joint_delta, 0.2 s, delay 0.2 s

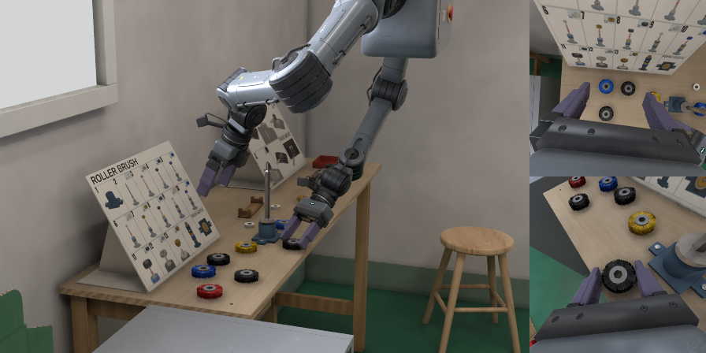R joints 12 27 -86 83 9 -12 -155, 269 47 21, 36 68 -64, 88 -47 0, 59. L joints 14 63 -44 123 -50 -50 -73, 398 279 222, 43 -4 -90, -9 -100 0, 94. Torso joints 615. Base. Camera -328 1934 709, 33 -91 -25, -94 -34 0

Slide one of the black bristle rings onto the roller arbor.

R503511501527497484501486 L500499500500500500500500 B500500500
